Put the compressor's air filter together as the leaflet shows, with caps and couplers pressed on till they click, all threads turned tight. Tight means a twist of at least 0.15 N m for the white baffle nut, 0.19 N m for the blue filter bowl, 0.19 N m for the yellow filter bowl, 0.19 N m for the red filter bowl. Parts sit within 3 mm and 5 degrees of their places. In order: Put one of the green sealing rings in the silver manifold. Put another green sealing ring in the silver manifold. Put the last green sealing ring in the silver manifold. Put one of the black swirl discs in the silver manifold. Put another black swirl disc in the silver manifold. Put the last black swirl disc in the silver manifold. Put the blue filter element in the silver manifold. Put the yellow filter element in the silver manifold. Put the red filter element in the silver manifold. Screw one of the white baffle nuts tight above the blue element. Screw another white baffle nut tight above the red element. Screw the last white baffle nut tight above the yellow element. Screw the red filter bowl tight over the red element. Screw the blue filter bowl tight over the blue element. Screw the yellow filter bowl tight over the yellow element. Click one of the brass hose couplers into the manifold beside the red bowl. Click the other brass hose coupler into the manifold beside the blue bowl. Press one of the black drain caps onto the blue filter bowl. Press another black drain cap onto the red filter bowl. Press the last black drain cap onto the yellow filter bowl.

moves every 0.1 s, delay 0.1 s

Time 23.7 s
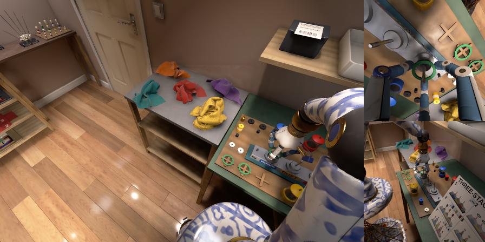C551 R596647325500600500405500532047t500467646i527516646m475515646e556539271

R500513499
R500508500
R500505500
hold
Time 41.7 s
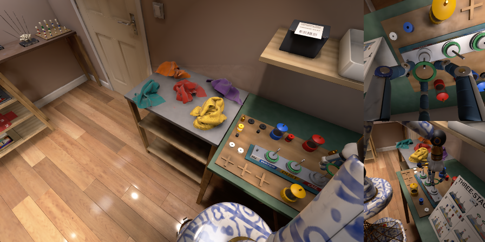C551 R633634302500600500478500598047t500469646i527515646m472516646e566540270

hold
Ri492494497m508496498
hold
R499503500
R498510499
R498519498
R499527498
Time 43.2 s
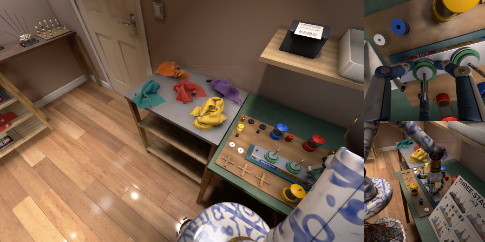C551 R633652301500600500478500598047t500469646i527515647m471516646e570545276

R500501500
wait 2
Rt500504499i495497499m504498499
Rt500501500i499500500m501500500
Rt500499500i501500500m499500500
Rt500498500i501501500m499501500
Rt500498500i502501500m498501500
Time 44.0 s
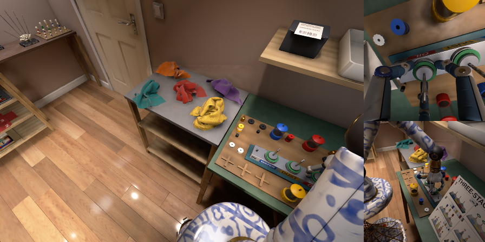C551 R633652301500600500478500598050t500468646i529516647m470517646e570545276

Rt500497500i502501500m498501500
Rt500496500i504502500m496502500
Rt500497500i503501500m497501500
Rt500498500i502502500m499501500
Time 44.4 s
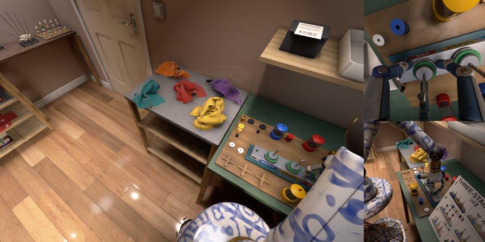C551 R633652301500600500478500598057t500464646i531518647m467518646e570545277

Rt500499500
Rt500499500
hold
Rt500499500
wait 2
R504493503499501501500
R508488507499503502500t500502500i497498499m502499500
R514489511500507501500t500504500i495497499m504498500
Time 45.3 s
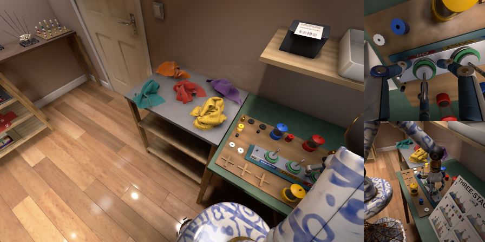C551 R633651302499600499479501598060t500462646i533519647m467519646e571545277

R519493514500513501500t500504500
R523497517499524500500t500504500i496498500m504498500
R526501518499534499500t500504500m503498500
R528505520500541498500t500501500i498499500e512526525
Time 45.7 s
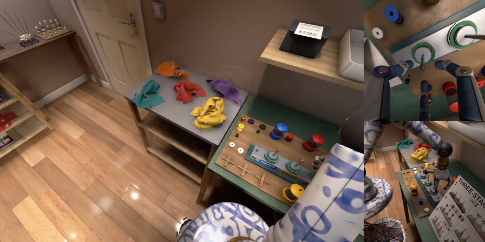C551 R641648308498600499501501600051t500466646i528516646m471517646e575550282

R529508521501543497500t500505499i494496498m506496498e513530525
R528510521501542498500t500500501i500499500m500500501
R527511520501539498500t500503499i496498499m503498499
R524511520501528498500t500499500i502501501m499501501
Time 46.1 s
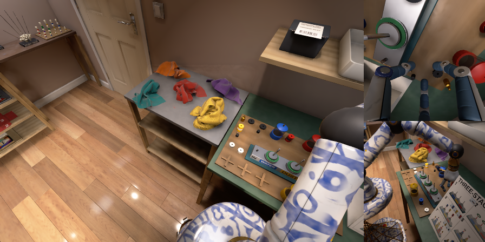C551 R653650317499600499560501580042t500470646i524514645m475514645e581563292

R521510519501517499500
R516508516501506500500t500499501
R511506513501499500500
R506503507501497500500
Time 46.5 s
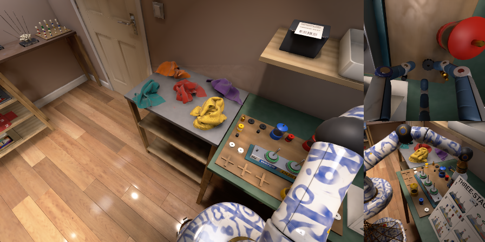C551 R662655325500600499580501560044t500470646i525515646m474515646e589575296

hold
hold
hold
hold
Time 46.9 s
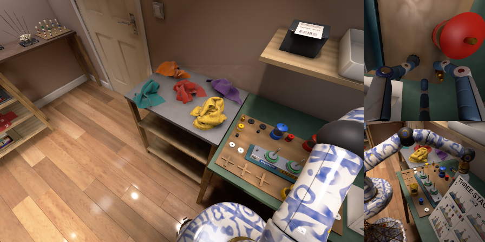C551 R664655327500600500579500562044t500470647i526515646m474515646e591577296

R498498497500503500500
R496496495500505500500
R495497493500506500500
R495499494500506500500
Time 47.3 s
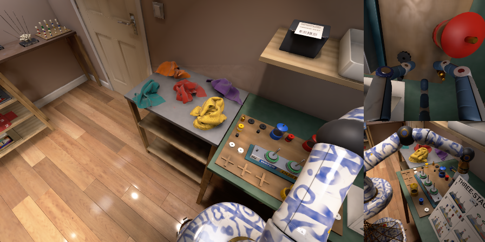C551 R663655326500600500581500559044t500470647i526515646m474515646e590575296

R497500496
hold
hold
hold
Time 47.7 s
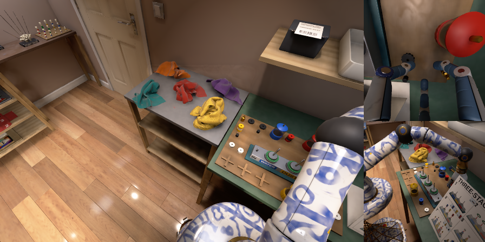C551 R662654324500600500584500554044t500470647i526515646m474515646e588573296

hold
R497499497500501500500
R493499493500503500500
R487499486500505500500
R483500482500507500500e482484500
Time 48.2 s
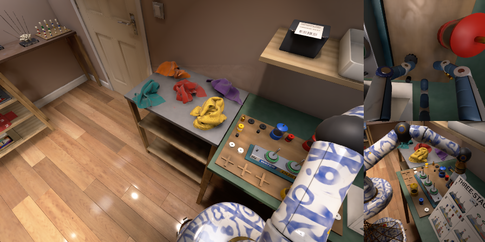C551 R660654322500600500586500552044t500470647i526515646m474515646e587572296

R486500485500506500500
R491500491499503500500
R496500495
R499500498500501500500
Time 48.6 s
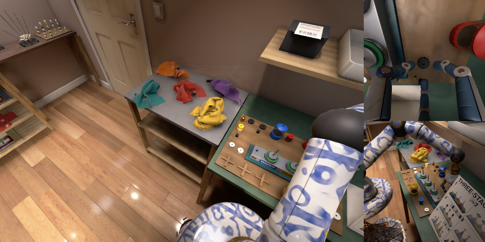C551 R654655316500600500589500546044t500470647i526515646m474515646e581566296

hold
hold
hold
R500510500
R500519501
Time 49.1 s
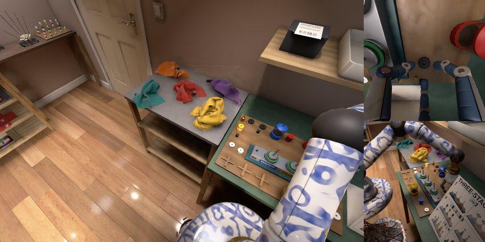C551 R654655316500600500589500545044t500470647i526515646m474515646e581566295

R499521501
R499518500
R500511499
hold
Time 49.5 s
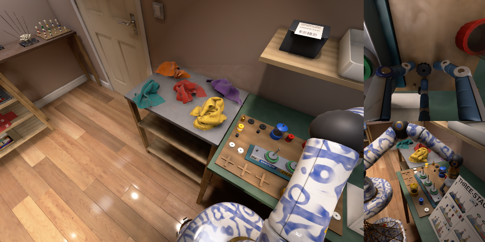C551 R654663316500600500589500545044t500470647i526515646m474515646e582569297

R500504500t500505500i496498500m503498500
hold
hold
Rt500506499i496498500m503498500
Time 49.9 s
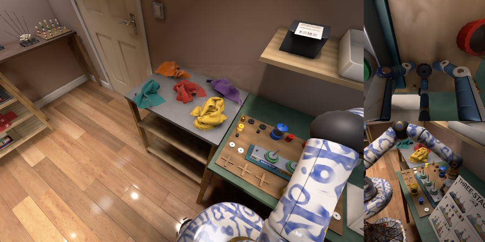C551 R654663316500600500589500545040t500471647i524514646m476514646e583569297

Rt500506500m503498501
Ri497498501m503498501
Rt500504500m504498500
Rt500503499i497498499m504498499
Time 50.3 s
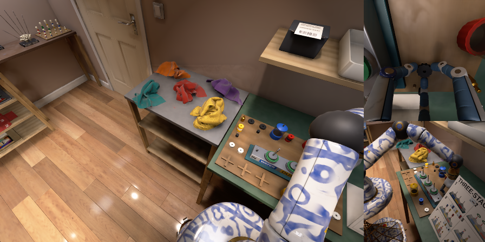C551 R654663316500600500589500545033t500476647i520512646m478512647e583569297

Rt500507498i492496497m508496497
Rt500507497i491495496m509495496
hold
Ri493496497
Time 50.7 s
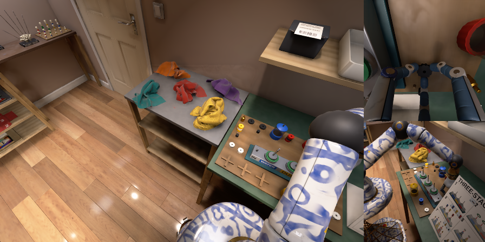C551 R654663316500600500589500545028t500478646i519510646m480511646e583569297

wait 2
R500500500
R500494500
R500479500
R498464500
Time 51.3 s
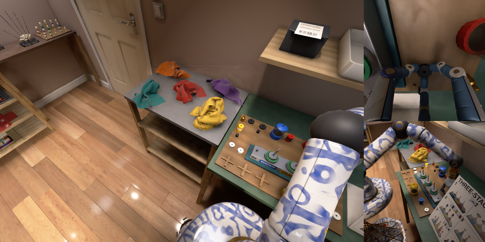C551 R654661316500600500589500545028t500478646i519510646m480511646e582569297

R493457496e486481492
R486454491
R474453483499499500500
R465454476
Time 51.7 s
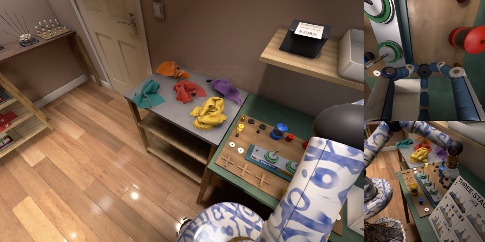C551 R650642313501600501589499545028t500478646i519510646m480511646e576560292

R462465474i492497497m507495497
R466479477
R477495485499499501500
R488505492i493497497
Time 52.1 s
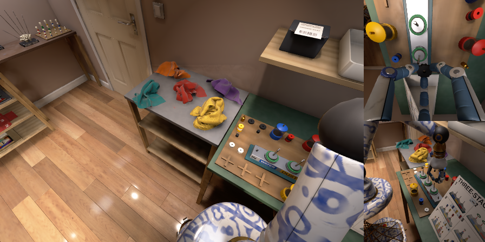C551 R635630303501600501589499546028t500478646i518510646m480511646e562545280

R496506497
hold
hold
hold
hold
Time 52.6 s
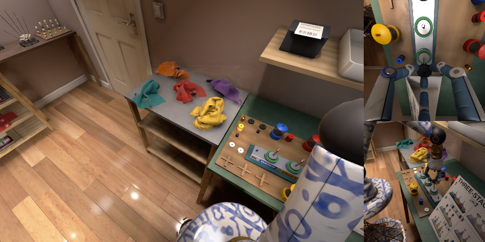C551 R633632302500600500588500547028t500478646i518510646m480511646e560543278

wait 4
R499503500
R499507500e498502504
R499508500e499503505
R499509500e500502504
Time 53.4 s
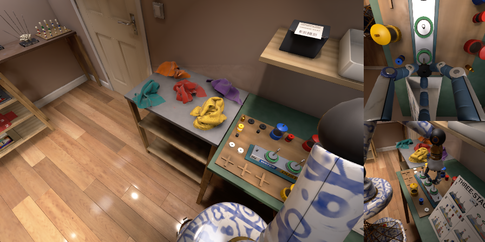C551 R633633302500600500588500547028t500478646i518510646m480511646e560544279

R500513499e502503505
R500518499
R500523500
R500525499
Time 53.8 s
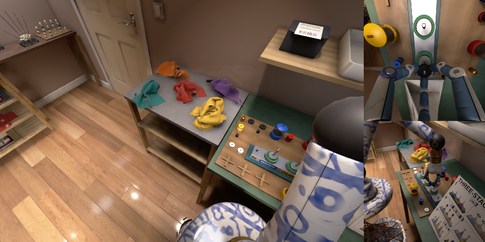C551 R632639302500600500588500547028t500478646i518510646m480511646e561545281

R500519500
R500512500
R500506500
R500502500
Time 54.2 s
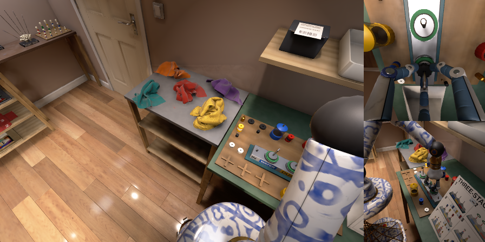C551 R632648302500600500588500547028t500478646i518510646m480511646e563548284

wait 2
Rt500503499i497498499m504498499
Rt500501500i499500500m501500500
Rt500499500i501501500m499500500
Rt500498500i501501500m499501500
Rt500498500i502501500m498501500
Rt500497500i502501500m498501500
Rt500495500i505503500m496503500
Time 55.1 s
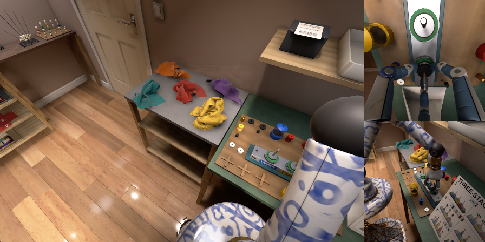C551 R632648302500600500588500547033t500475646i520512646m478512646e563548284

Ri505503500m497502500
Rt500497500m498502500
Rm499501500
hold
hold
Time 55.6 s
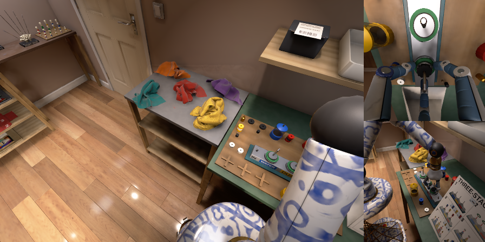C551 R632648302500600500588500547043t500471646i525514646m474515646e563548284

R500492505499496498500
R498483511498491497500t500499500i501501500
R494478518498487497500
R491478524499484497500
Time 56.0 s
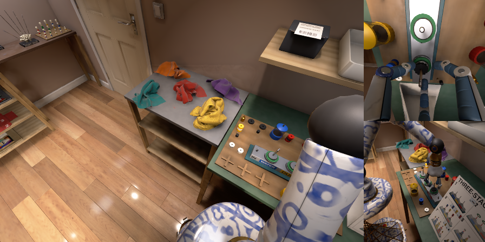C551 R632644305503600498584498555044t500470646i526515646m474515646e561547284

R487480530500482497500
R483484536500480498500e486499501
R477490540500482498500
R472496543502485499500
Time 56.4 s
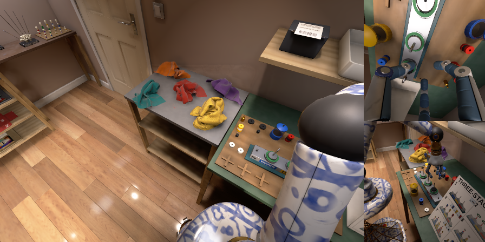C551 R625636319508600499565496576045t500470646i527515646m474515646e555545282

R469503546503488500500
R467510548504492500500
R465515550504495500500
R465518549505497500500e486515520
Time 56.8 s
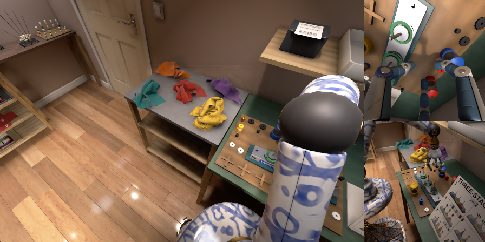C551 R611638339508600504552492585045t500470646i527515646m474515646e550547286

R468523549505500500500
R472525549504502500500
R478526547502502500500
R484525544500503501500
